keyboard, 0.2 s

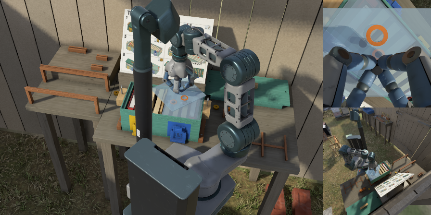R 88 996 1116, 0 100 0, -98 0 20, 11, tips 0 -15 154, 15 0 153, 0 15 153, -15 0 153. Base. Camera 1223, 1 70 71, 100 -2 0

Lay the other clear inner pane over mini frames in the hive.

> a26 f7 w8 q8 x11
